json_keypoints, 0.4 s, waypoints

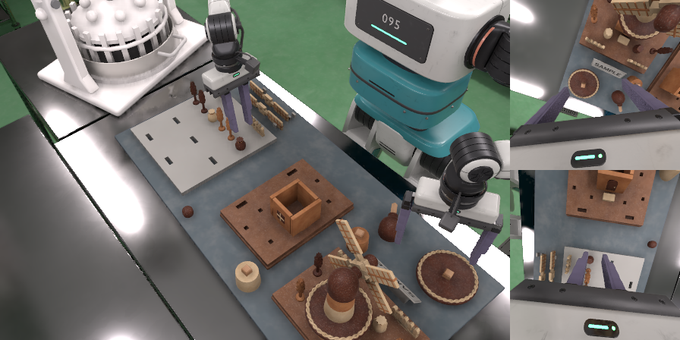R 441 -183 155, 1 15 -99, 100 -4 0, 33. L 380 360 181, 0 0 -100, 50 -86 0, 128. Base. Camera 910 545 997, -36 -53 -77, -78 62 -6
{"right": {"points": [439.5, -200.6, 273.5, 414.1, -182.3, 154.6, 467.0, -184.1, 154.9]}, "left": {"points": [380.0, 359.5, 300.7, 416.8, 296.0, 180.4, 342.5, 424.0, 181.0]}, "base": [0.0, 0.0, 0.000]}

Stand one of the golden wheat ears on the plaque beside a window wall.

{"right": {"points": [424.8, -297.4, 248.3, 399.5, -271.2, 130.9, 452.4, -273.5, 130.9]}, "left": {"points": [380.2, 359.6, 300.5, 417.1, 296.3, 180.0, 342.8, 424.3, 180.9]}, "base": [-0.1, 0.0, 0.000]}
